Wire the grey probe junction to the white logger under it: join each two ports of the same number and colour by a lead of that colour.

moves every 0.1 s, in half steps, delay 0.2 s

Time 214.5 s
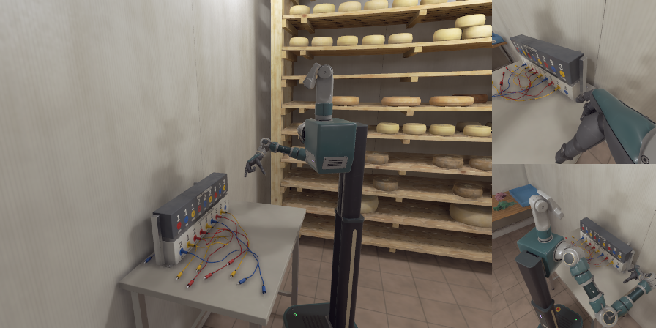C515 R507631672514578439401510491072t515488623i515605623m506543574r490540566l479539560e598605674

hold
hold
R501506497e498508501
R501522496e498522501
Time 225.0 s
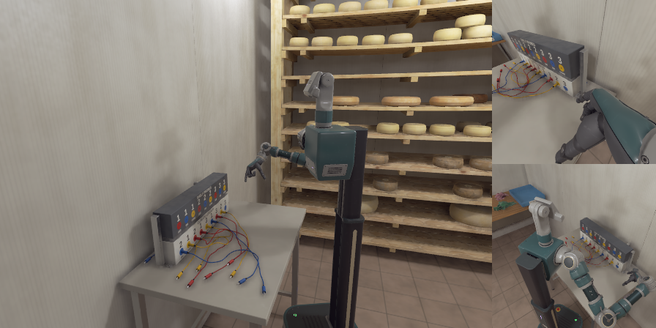C515 R508638671514578439401510491072t515488623i515605623m506543574r490540566l479539560e599612674

R500498500e467548467
Re465544467
Re470532473
hold
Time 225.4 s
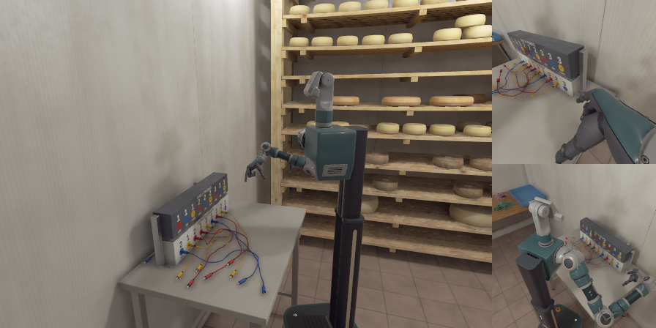C515 R507638672513578439401510491072t515488623i515605623m506543574r490540566l479539560e595619669

hold
hold
hold
R492506504
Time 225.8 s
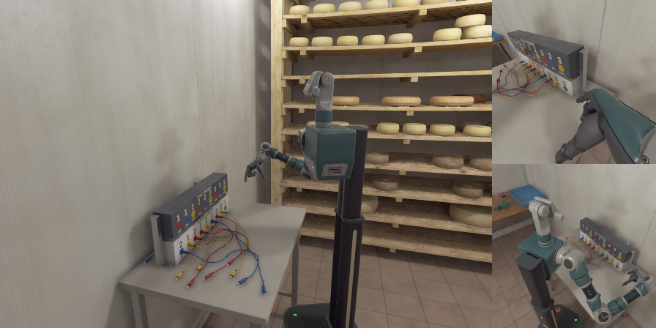C515 R507638672514578439401510491072t515488623i515605623m506543574r490540566l479539560e591623665

R482514512
R464524521498498500500
R449534531496496500500
R439542539496496502500
R435544543496498502500
